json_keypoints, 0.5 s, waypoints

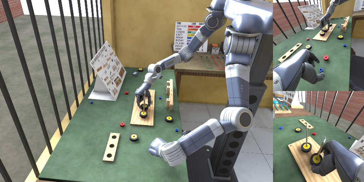R 469 48 37, -19 38 -91, 86 50 3, 30, tips 17 14 124, 15 72 125, 6 45 63, -10 43 56, -22 42 50. L 350 397 36, -26 -33 -91, -71 70 -5, 23, tips 15 -21 124, 15 -74 126, 6 -44 74, -10 -41 66, -22 -39 59. Base. Camera 424 1051 776, 8 -84 -53, -99 -10 1
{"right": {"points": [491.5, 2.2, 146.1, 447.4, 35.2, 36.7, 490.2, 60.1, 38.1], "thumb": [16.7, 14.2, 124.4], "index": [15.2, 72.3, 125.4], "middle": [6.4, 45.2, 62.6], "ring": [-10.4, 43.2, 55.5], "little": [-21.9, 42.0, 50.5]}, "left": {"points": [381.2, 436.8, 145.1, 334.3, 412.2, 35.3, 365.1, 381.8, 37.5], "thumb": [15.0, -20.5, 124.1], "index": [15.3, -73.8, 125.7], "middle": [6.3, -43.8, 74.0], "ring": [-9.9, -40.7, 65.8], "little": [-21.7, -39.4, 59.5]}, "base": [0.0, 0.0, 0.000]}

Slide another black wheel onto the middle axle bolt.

{"right": {"points": [491.3, 2.0, 149.3, 446.7, 34.6, 39.8, 491.1, 60.1, 41.2], "thumb": [16.5, 12.5, 124.4], "index": [14.8, 74.1, 125.4], "middle": [6.4, 44.4, 63.1], "ring": [-10.1, 42.7, 55.6], "little": [-21.3, 41.5, 51.3]}, "left": {"points": [382.1, 437.3, 127.2, 337.9, 410.0, 17.5, 363.2, 385.1, 19.3], "thumb": [15.0, -25.6, 124.1], "index": [15.4, -67.2, 125.3], "middle": [6.3, -43.8, 74.1], "ring": [-9.9, -40.8, 65.4], "little": [-21.5, -39.4, 59.6]}, "base": [0.6, 0.5, 0.000]}
